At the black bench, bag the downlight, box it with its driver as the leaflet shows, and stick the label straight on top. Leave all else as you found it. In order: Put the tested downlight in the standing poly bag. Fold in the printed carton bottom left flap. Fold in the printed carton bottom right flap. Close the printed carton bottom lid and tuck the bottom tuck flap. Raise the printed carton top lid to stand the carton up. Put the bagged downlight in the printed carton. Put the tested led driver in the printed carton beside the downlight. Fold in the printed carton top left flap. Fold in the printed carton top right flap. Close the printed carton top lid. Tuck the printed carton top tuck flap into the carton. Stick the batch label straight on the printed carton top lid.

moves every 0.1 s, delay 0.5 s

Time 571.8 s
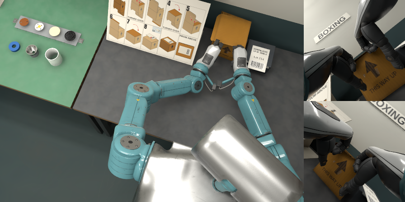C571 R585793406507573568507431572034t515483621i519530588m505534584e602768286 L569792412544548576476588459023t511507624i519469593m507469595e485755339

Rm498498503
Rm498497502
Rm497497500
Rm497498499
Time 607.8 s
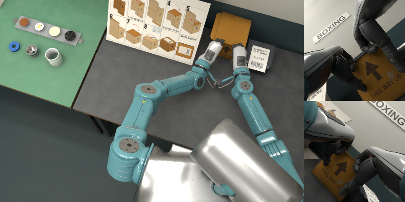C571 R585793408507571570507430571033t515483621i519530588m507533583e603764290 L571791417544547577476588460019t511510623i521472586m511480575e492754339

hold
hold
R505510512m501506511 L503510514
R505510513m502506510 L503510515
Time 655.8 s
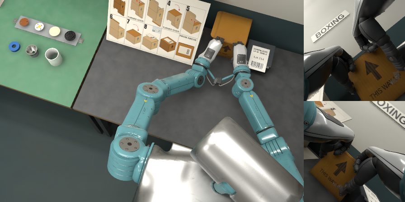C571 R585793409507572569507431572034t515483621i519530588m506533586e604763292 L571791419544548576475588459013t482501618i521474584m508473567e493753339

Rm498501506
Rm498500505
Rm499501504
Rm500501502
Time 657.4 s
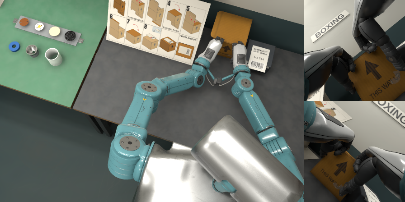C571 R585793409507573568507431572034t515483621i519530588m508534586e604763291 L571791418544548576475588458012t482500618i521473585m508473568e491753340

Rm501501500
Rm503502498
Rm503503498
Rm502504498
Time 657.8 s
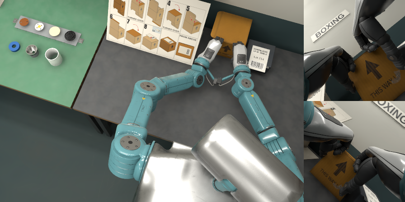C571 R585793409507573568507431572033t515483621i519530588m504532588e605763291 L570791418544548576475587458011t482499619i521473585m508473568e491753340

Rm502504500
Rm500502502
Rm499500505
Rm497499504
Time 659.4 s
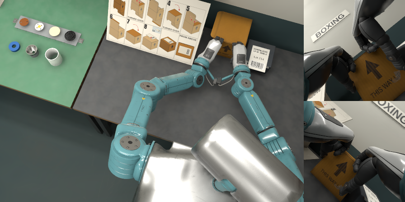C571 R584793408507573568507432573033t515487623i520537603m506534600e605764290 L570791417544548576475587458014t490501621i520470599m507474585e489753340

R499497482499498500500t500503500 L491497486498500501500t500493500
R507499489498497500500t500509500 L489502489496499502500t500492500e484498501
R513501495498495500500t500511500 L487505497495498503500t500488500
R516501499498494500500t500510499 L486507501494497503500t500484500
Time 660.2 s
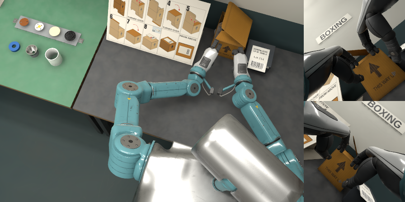C571 R585790396504574567504433574043t515503625i521561625m504561625e615768281 L563789407542553574474585454029t515483625i521439625m504439625e474753340

R511501500498496500500t500514500 L491504503496498502500t500492499i500503500m500501500
Rt500502500i500499500 Lt500498500i500499500m500499500
R500501500t500508498i500493498m500497499 Lt500499500
Rt500503500i500500501m500501500
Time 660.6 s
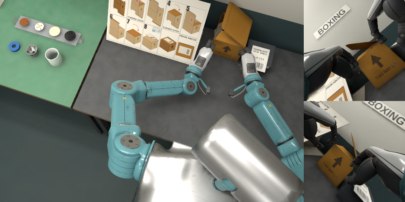C571 R592791396498577564497436577029t515517624i521561625m504561625e624764281 L557792408535562570473579444016t515471624i521440625m504440625e470753340

Rt500505499i500499499m500499499
R501500501t501511497i499496498m500497499
R504501503499499500500t500501500i500502500m500501500 L499502503499500501500
R508501505499497500500t500502500i500499500m500500501 L497503507498499501500
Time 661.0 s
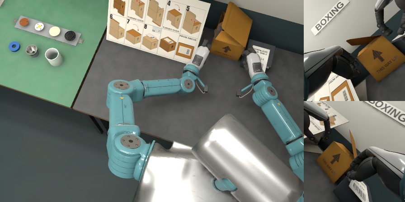C571 R595791396496578562494438578018t515527624i521560625m504561625e628762281 L555794408532565569472576441013t515467624i521440625m504439625e468752340

R510501509t500505499i500497500m500499500 L499503511498499501500
R508502512t501509497i500493498m500497499 L503502513
R505502514t499497501i500504501m500502500 L505502514
R505502515m500503501 L505502514
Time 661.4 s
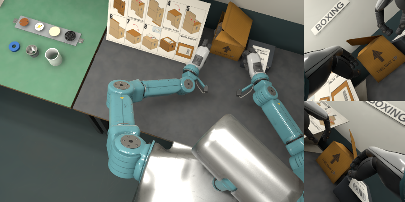C571 R595791397496578562494438578006t516536622i521556623m504559624e629761282 L554794409532565569472576441014t515468624i521439625m504438625e469752340

R505501515t499492503 L504502514
R504501514 L504501513
R502501509 L503500509
R501501503
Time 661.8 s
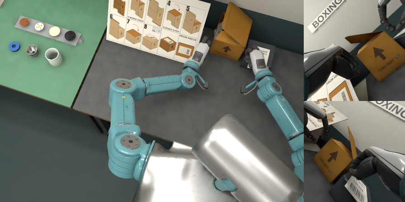C571 R599792401494579561492438578001t516540621i521554623m504558624e628758286 L555795414531567568472574439014t515468624i521439625m504438625e472752341

hold
hold
hold
hold
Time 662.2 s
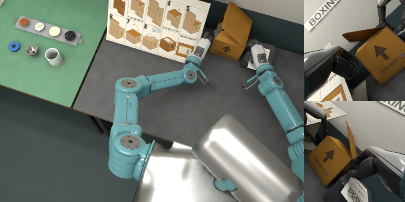C571 R600793407494579561492438578014t515532624i521561625m504561625e625756290 L557796419531567568472574439014t515468624i521439625m504438625e476751342

hold
hold
hold
hold
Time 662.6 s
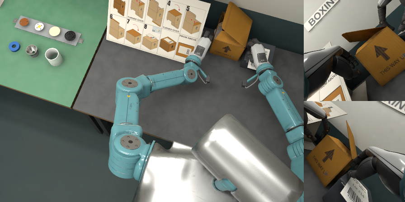C571 R601792407495579561492438578014t515532624i521561625m504561625e625756290 L557795419531567568472574439014t515468624i521439625m504438625e476751342

hold
hold
hold
hold
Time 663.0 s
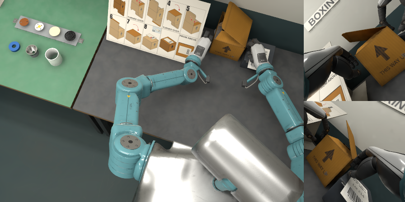C571 R601792407495579561492438578014t515532624i521561625m504561625e625756290 L557795419531567568472574439014t515468624i521439625m504438625e476751342

R498500500 L503500499
R495500500 L505500498
R493500500 L506500498e505498502
R493500501 L505500498
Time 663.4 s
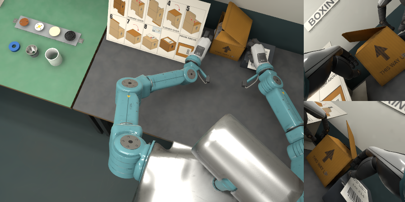C571 R601792407495579561492438578014t515532624i521561625m504561625e625756290 L557796419531567568472574439014t515468624i521439625m504438625e476751342

R494500501
R495500500i501502501 L504501497
R493500494 L501501491i501499501
R490500487e508503491 L499500484
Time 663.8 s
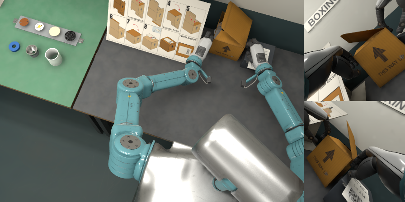C571 R599792407495579561493438578014t515532624i521561625m504561625e625757290 L558796419531567568472574439014t515468624i521439625m504438625e477751342

R489500483i502502501e509505488 L498500480
R489500482 L498500480
R489500483i502503501 L498501480
R488500482 L497501479i502500500
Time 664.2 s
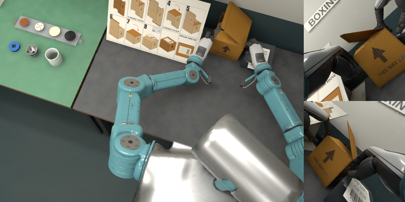C571 R599792406495579561493438578013t515532624i520560625m504561625e625757290 L558796418531567568473575439014t515468624i520439625m504438625e477751342

R486500477i501503500 L496501474
R484500471 L494501469
R483500467 L493501465
R483500467i501504501 L492501465500502501500e483501494
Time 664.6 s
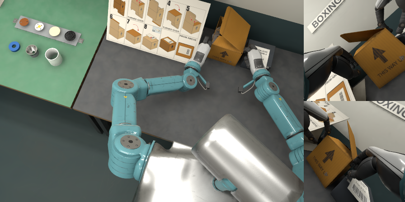C571 R596792399495579562493438578013t515532624i521560626m504561625e628760284 L555795411531567568473575439014t515468624i520439626m504438625e471752340

R483500468 L493501465
R483500469i501505501 L493501466
R484500472500498500500e504505482 L494501470500502500500
R486500477e504503487 L496501475
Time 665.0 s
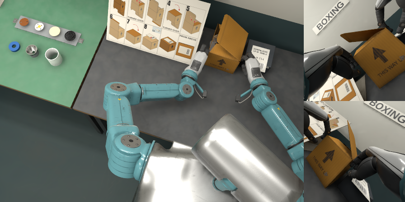C571 R592792388495579561493438578013t515532624i521560625m504561625e631764275 L551795399531567568473575439014t515468624i521439626m504438625e463754337

R489500483i502504501 L499501481
R491500488 L500501485i500499500
R492500493i502504501 L502501490
R493500496i502504501 L503501493
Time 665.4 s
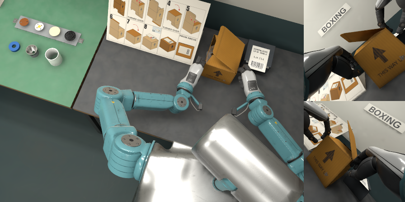C571 R587792375495579562493438578014t515532624i521561625m504561625e632767266 L546795387531567568472575439014t515468624i521439626m504438625e457754334

Li501499500
hold
hold
Ri501504501
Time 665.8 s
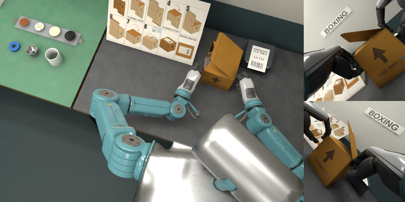C571 R585792369495579562493438578014t515532624i521561625m504561625e633768262 L545795382532566568473575440014t515468624i521439625m504438625e454755333

Li502499500
hold
hold
hold
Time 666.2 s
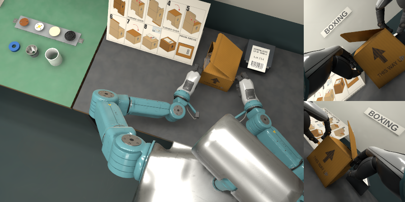C571 R585792369495579562493438578014t515532624i521561625m504561625e633769261 L544796381532566568473575439014t515468624i521439625m504438625e454755333

hold
hold
Li501499501
hold
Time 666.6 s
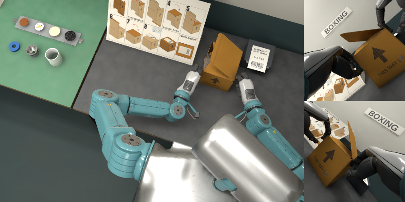C571 R585793369495579562493438578014t515532624i521561625m504561625e633769261 L544796381532566568473575439014t515468624i521439625m504438625e454755333

hold
R490500492500497500500 L501500495499506501500
R483501481501496500500 L495500492499512502500
R477503474501495500500 L490500489499515502500
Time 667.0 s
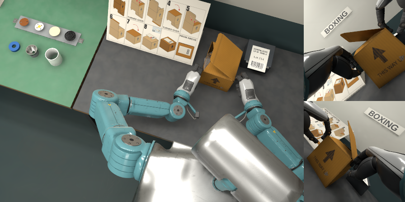C571 R585793369495579562493438578014t515532624i521561625m504561625e633769261 L544796381532566568473575439014t515468624i521439625m504438625e454755333

R476503473501494500500 L490500488499516501500
R476504473501494500500i502504501 L492500489499517501500
R476504474501494500500e498503485 L493500490499517502500
R476504478501494500500 L494500493499516502500
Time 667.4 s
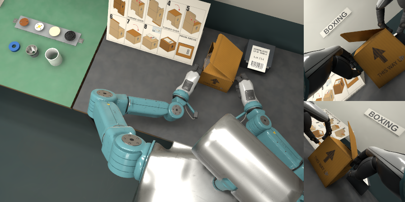C571 R583793366493578562491438578014t515532624i521561625m504561625e633769259 L543795380536567565468574441015t515468624i521438626m504438625e450753333

R478504484501494501500 L495500497499516501500
R478504488501494501500i502507502 L497500500499516501500
R479503489501494500500i502509502 L497500501499516502500
R478502489501494500500 L498501501499516502500e497486506
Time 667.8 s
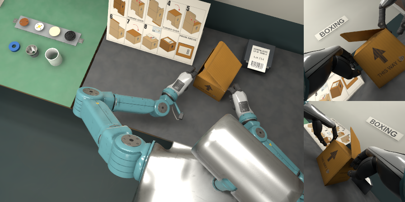C571 R575793354489577563486436576013t515532624i521560625m504561625e632771251 L538795377548568555455573449014t515468624i521439626m504438625e440746332

R478502490501495501500i502511503 L498501501499516502500i502498500
R477501491501495501500i501511503 L499501501499516502500
R476501492501494501500i501511503m500503501 L500501500499516502500
R476501494i501511502 L501501500500515502500i501497500
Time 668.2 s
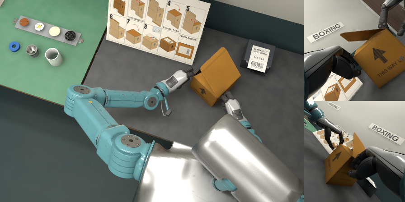C571 R567794348484576564481435573012t515532624i521557624m504561625e630773247 L535795377558569543444572458014t515468624i521439626m504438625e435740332

R476501496501497501500m500506502 L503501501500514503500
R476501497501497500500i500510502m500508503 L505501502500514503500i501496501
R477500499m500509504e489505508 L506501502500514502500i502496501
R478500500500498500500m500511504 L506501500500513502500
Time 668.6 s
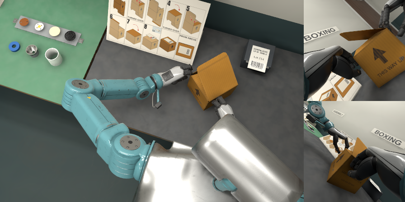C571 R559795344479574564477433570011t515532624i522560625m504557624e627774245 L533795379564571529436571470014t515468624i521440625m504438625e436734336

R479500501501498501500i500506501m501512504 L506501499500513502500i502497501
R480501502501498501500i500504501m501514505 L507501498500514503500
R482501504501498500500i500503500m501516505 L507501498501514503500
R484501505501498500500i500501500m500518506 L507501498501513502500
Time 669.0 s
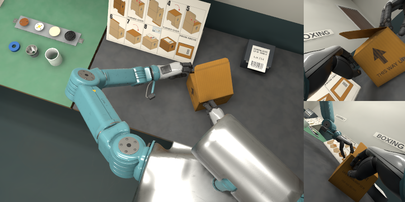C571 R550795341477573564475432569012t515532624i522564626m504555623e622777245 L533795381567572516430569482014t515468624i521439625m504438625e442728342

R486501505500498500500i500498499m500519506 L507502497501512501500i502499500
R487500506500498500500i500494499m499521506 L507502495501512501500e515504504
R489500507m499521506 L507502495501511502500i502500500e514505504
R490500508501499500500i500496499m499522506 L507502495501511502500e514506503
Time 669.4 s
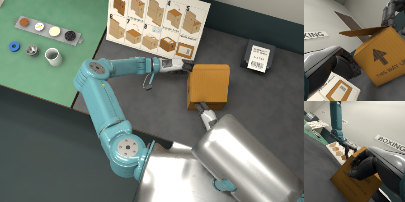C571 R542795340475571565475430567013t515532624i522567627m505554623e616779245 L535794383567574504426567494015t515468624i521437626m504438625e450726348

R491500508501499500500m498523506 L507503494502511501500
R492500508500499500500m498523506 L506503493502511501500i502500500
R493499509500499500500m498524505 L506503492502511501500
R496499509 L505503492501509501500i502501500
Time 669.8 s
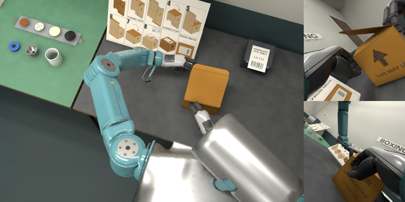C571 R536795340473571566473429565012t515532624i522563626m505555623e612780246 L537794384566575494425566505015t515468624i521437625m504438625e457727350

R499498509m497523504
R502499509500500500500m497522504
hold
hold
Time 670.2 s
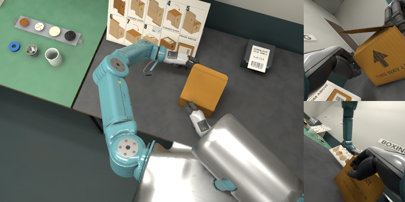C571 R532796340472570566472428564013t515532624i521562625m505559625e608781246 L539794385564576486426565515015t515468624i521438625m504438625e465729352

R509499506499497500500 L496506490502498500500i503501500
R512499504499492500500m496521504 L492507488502493500500
R513499504500490500500m496520504 L490505487502491500500
R512499505500490500500 L490504487502492500500
